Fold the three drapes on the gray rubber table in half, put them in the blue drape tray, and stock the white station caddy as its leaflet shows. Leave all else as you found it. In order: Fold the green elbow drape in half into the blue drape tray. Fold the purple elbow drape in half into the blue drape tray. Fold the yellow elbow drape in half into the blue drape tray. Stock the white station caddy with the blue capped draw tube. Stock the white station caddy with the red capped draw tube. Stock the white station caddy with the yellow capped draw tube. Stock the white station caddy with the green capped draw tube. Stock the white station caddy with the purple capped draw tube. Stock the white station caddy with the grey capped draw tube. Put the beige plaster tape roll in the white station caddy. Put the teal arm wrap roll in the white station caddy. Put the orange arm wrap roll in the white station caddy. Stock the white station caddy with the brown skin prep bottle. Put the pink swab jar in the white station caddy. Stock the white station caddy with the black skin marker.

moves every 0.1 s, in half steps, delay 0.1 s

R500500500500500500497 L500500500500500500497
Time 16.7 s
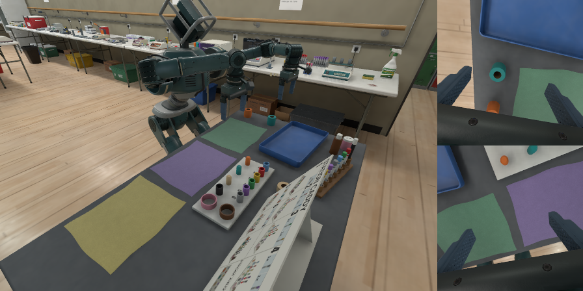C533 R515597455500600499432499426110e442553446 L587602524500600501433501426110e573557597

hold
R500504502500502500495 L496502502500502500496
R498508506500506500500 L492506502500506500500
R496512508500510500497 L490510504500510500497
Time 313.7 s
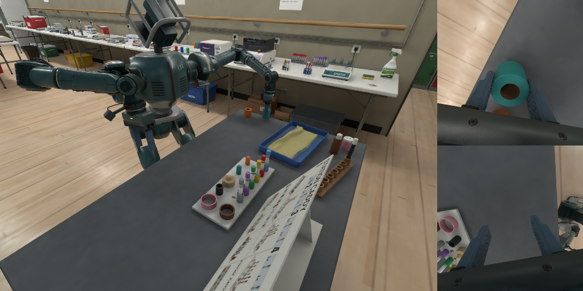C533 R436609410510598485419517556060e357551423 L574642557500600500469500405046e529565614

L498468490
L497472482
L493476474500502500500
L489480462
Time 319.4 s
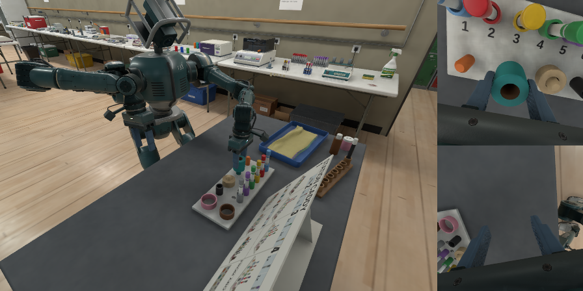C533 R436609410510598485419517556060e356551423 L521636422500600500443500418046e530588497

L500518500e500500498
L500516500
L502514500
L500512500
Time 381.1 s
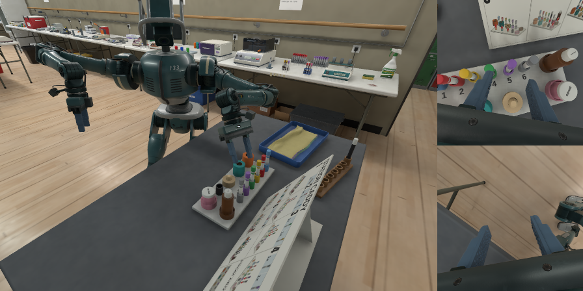C533 R365609444498598482474517595060e313551506 L523615402528585455415500448050e555586484

L581500532500490500500
L583498534500488500500
L585500535500488500500
L587500533500488500497
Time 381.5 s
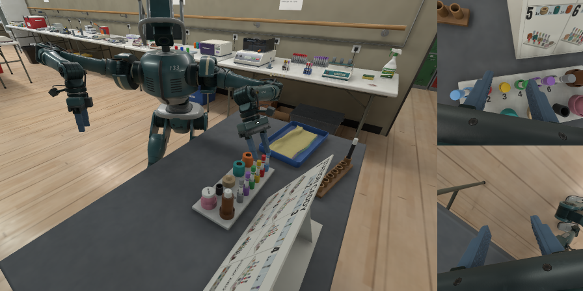C533 R365609444498598482474517595060e313551506 L541615410531585457419500441050e563584496

L589498533500488500497
L589498533500488500500
L589500533500488500500
L589500533500488500500
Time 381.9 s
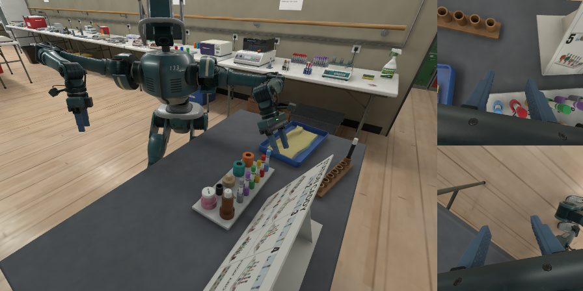C533 R365609444498598482474517595060e313551506 L561615417535585460425500434047e567579509

L587500533500488500500
L583500532500490500500
L581500532500490498500
L581500532500490498500
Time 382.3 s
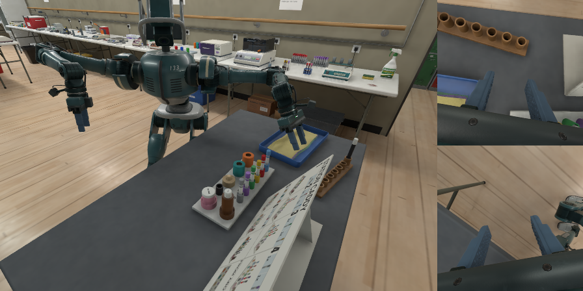C533 R365609444498598482474517595060e313551506 L580615424538585463431500428047e569575519

L579500532500490500500
L581502534500492500500e503496524
L583506536500492500500
L585510537500490500500
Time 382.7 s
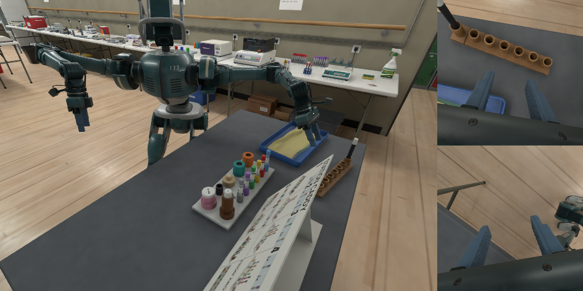C533 R365609444498598482474517595060e313551506 L598615431541585466436500423047e570573525

L585514537500490500500
L583512534500492498497
L575514532500494498500
L567514526500494500500
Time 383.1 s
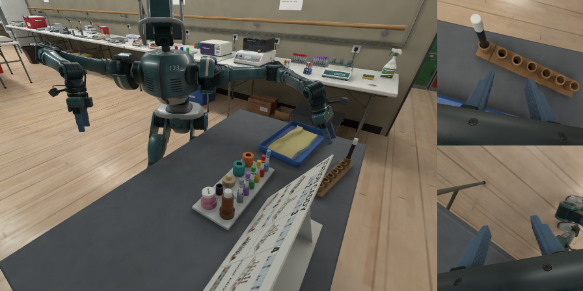C533 R365609444498598482474517595060e313551506 L617618439543585469442500419046e570572527

L558512518500494500500
L546514509500496500500
L536514501500496498500
L528512497
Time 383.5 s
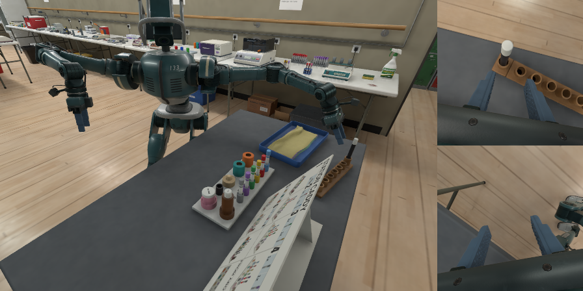C533 R365609444498598482474517595060e313551506 L630621443544585471445500417044e570573525

L524512493500498500500
L522510495
L516508494500498500500
L510504496
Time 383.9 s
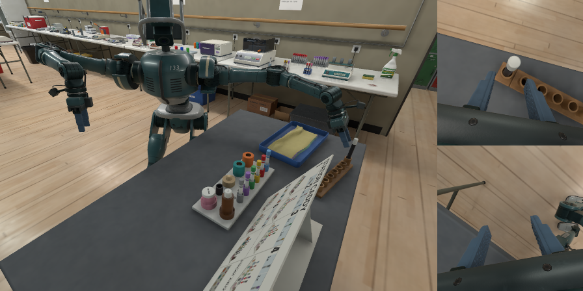C533 R365609444498598482474517595060e313551506 L636624442544585472446500416044e569575520

L504502498
hold
hold
L504506498500500500497
L508514496
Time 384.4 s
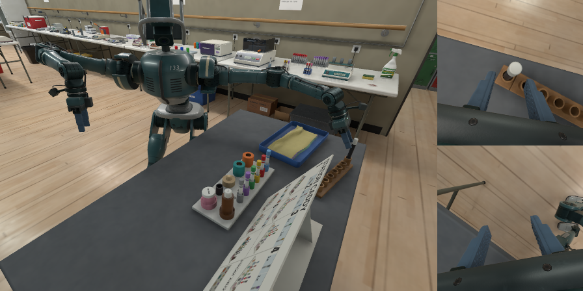C533 R365609444498598482474517595060e313551506 L637624441545585472447500415044e569576518

L510522492500500500497
L514528490
L516530490500500498497
L514530490
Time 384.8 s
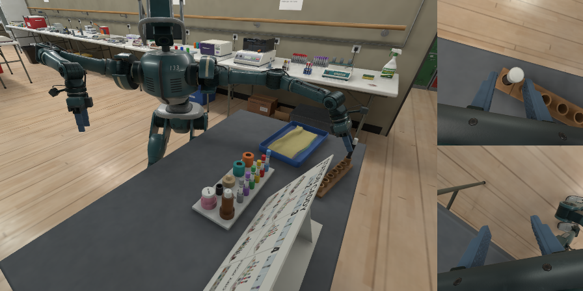C533 R365609444498598482474517595060e313551506 L640629440545585472447500415039e569578514

L510524492500500500497
L508516496
L504506498
hold
